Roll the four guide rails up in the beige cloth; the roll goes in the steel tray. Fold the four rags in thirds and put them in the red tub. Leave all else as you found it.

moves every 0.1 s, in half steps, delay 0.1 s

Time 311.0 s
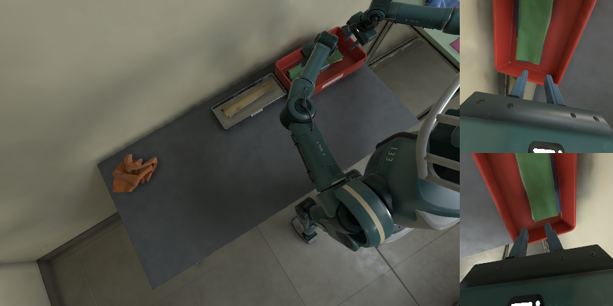C572 R603747443489598518449479584034e675683398 L555746413490598518550521416034e533683335

B500517499
B500520499
B500522500
B500524500
B500526500
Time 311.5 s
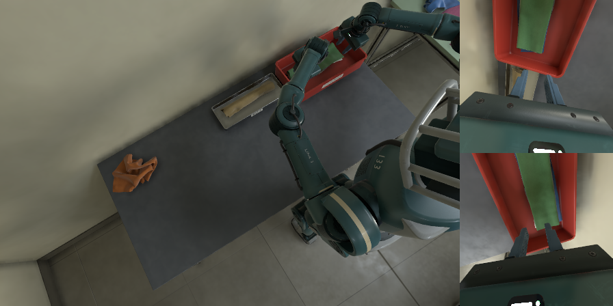C572 R594747438489598518449479584034e667683393 L546746408490598518550521416034e525683330

B500528499
B500530499
B500532499
B500533500
B500535500
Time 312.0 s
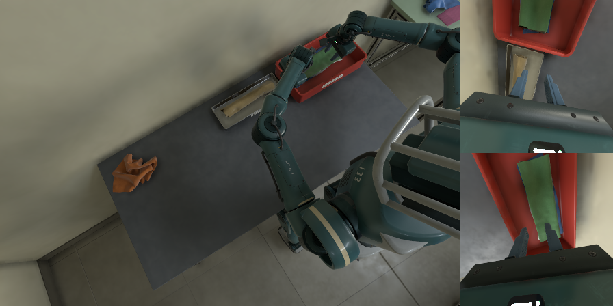C572 R581747430490598518449479584034e654683385 L533746400490598518550521416034e512683322

B501536500
B501538499
B500539499
B500540499
B500540500
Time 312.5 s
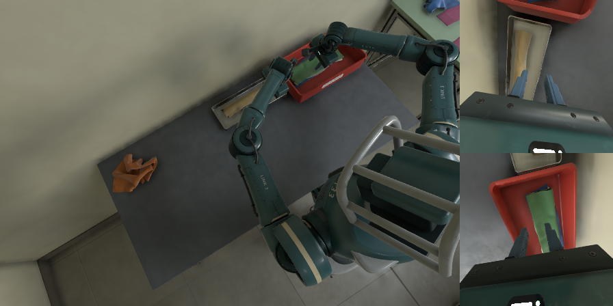C572 R564747420490598518450479584034e637683375 L516746390490598518550521416034e495683313

B500541499
B500541499
B500541499
B500541500
B500541500
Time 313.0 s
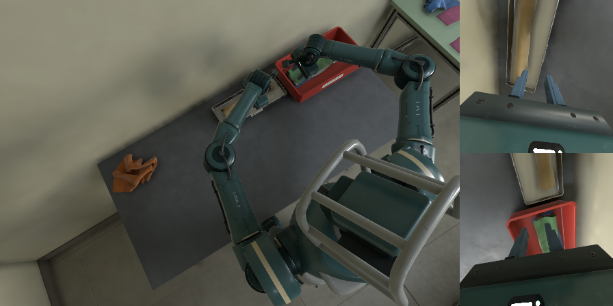C572 R546747409490598518450479584034e619683364 L498746379490598518550521416034e477683302

B500541499
B500540499
B500539499
B500538500
B500536500
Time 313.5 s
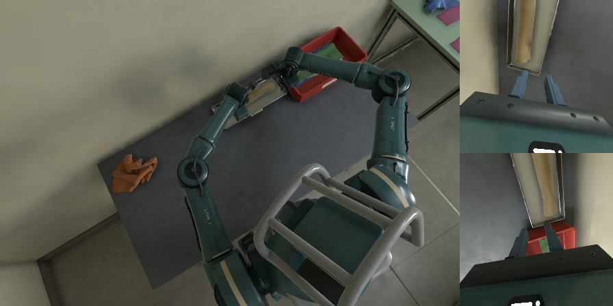C572 R528747398490598518450479584034e601683353 L480746368490598519549521416034e458683291

B500536500
B501535499
B501533499
B500530499
B500528500
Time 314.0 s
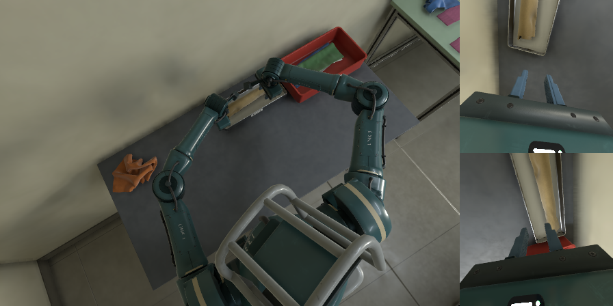C572 R513747389490598518450479584034e585683344 L464746359490598519549521416034e442683282

B500527500
B500525500
B500523499
B500520499
B500517500
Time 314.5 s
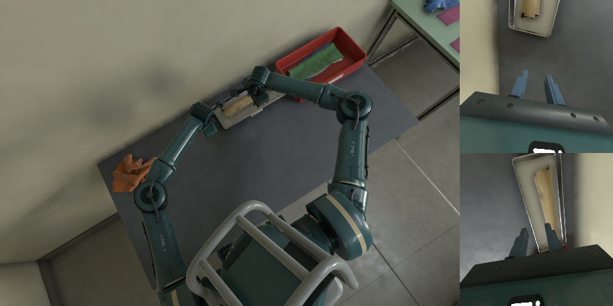C572 R501747382490598518450479584034e573683337 L453746353490598519549521415034e430683275

B500515500
B500513500
B500510500
B500507500
B500504500
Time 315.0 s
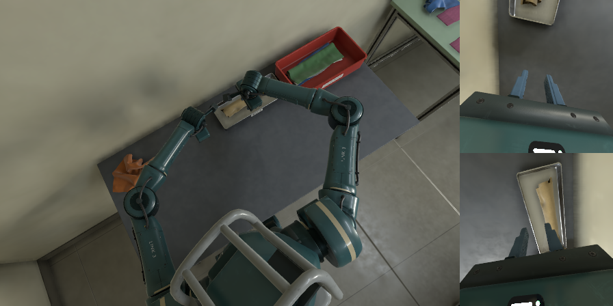C572 R495747379490598518450479584034e566683333 L447746349490598519549521415034e424683271

hold
hold
hold
L486500492
L466500483
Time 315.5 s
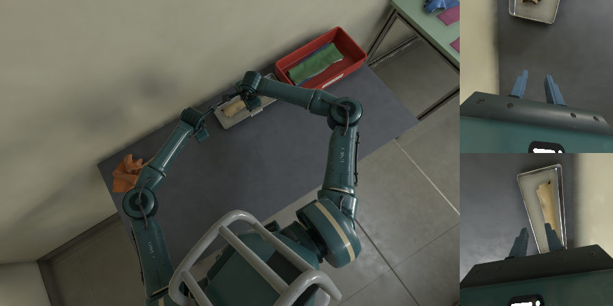C572 R495747378490598518450479584034e566683332 L447746349490598519549521415034e423683271

L448498473
L437498466
L426500461501500502500
L417500457
L411498454501498502500
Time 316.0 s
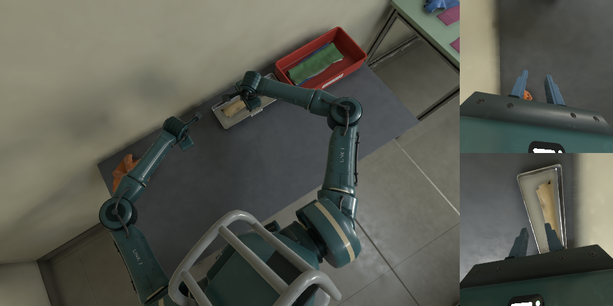C572 R495747378490598518450479584034e565683332 L431746341489597519549522416034e409681264

L407498452
L409498451
L410498452500500500500
L413500455
L420500458501498502500
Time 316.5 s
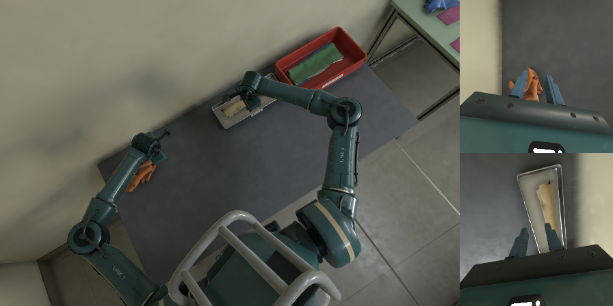C572 R495747378490598518450479584034e565683332 L407745328489597520549523416034e392679248

L431498465
L444498471
L459500479500500500500
L474500488
L487500494
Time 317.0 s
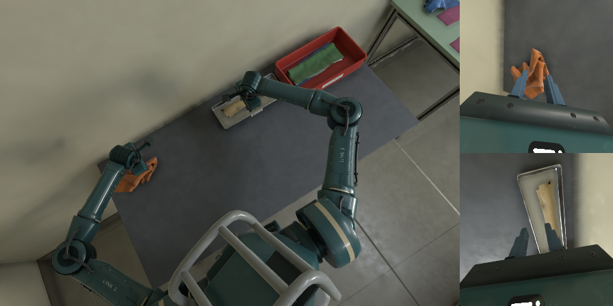C572 R495747378490598518450479584034e565683332 L392745320488597521550524417034e383680237

hold
hold
hold
L492500495502504499500
L485502491502508496500
L476504484502512496500
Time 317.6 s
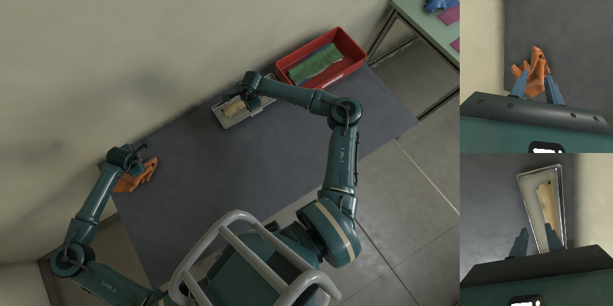C572 R495747378490598518450479584034e565683332 L390745319489597522548524416034e382680235

L472504482502514496500
L466506479504516495500
L464508475506518494500e483504461
L461510475506520494500
L458508474504522495500
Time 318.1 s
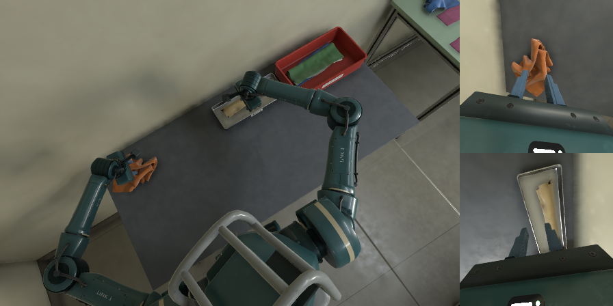C572 R495747378490598518450479584034e565683332 L382746313497596527537526411034e378682226

L457510472504522495500
L456512471506522494500
L456512471506522494500
L459512471504522495500
L460512473503520498500
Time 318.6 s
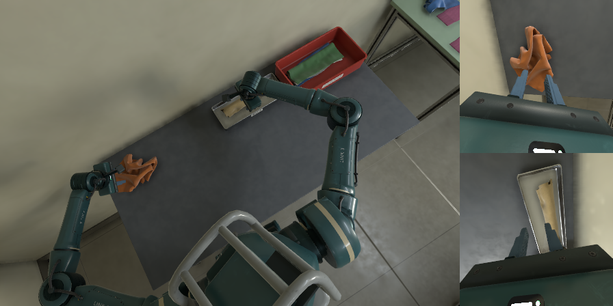C572 R495747378490598518450479584034e566683332 L371749306507595531520529406034e375685216

L464514475503518498500
L465516477504518500500
L467516478506516499497
L469518479508516502500
L469522479511516503500
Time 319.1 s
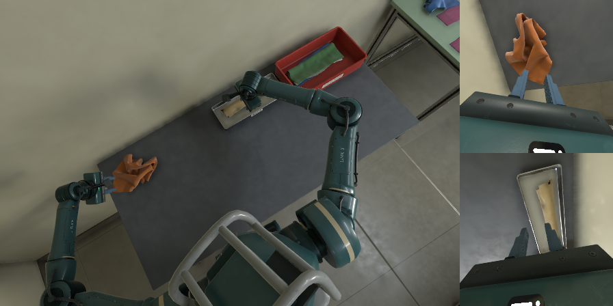C572 R495747378490598518450479584034e566683332 L361753299514593533504533406031e374689211

L467526480517516504500
L467528480519516505500
L470530481519516505500
L471530483521516504497
L471530483522514505500
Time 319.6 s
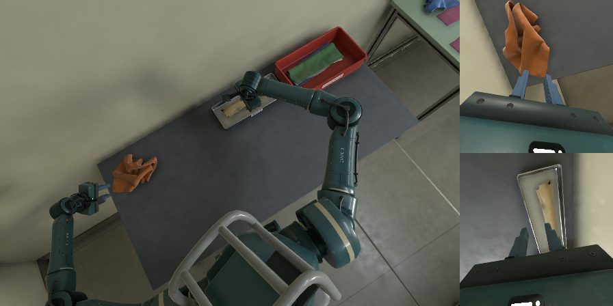C572 R495747378490598518450479584034e566683332 L353760294516588545489547413031e374694204

L474528485519512505500
L478524488517510504500
L482520490517508504500
L488514491511506503500
L492508495508504502497
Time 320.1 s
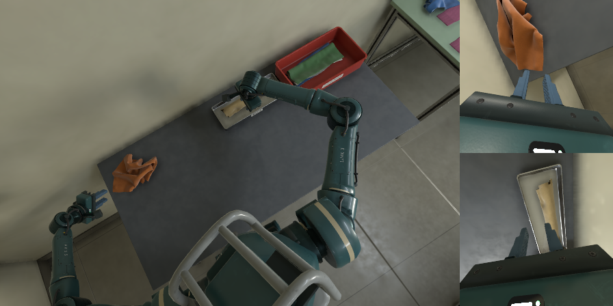C572 R495747378490598518450479584034e566683332 L347767291518580558479560423028e374700198

L497504499
hold
hold
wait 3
L502502503497504502500
L503504505491508505503
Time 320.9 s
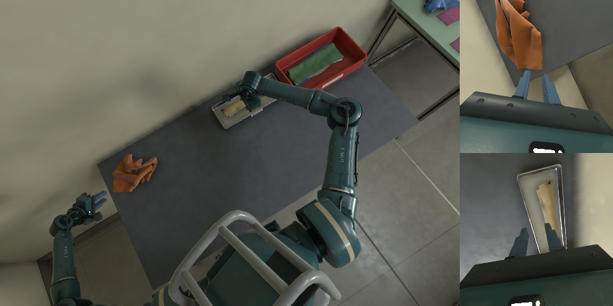C572 R495747378490598518450479584034e565683332 L346767290518579559477562425025e375701198

L505506509486512508500
L507508512485514509500
L508508514483518510500
L509510515480520513500
L510510517479522515500
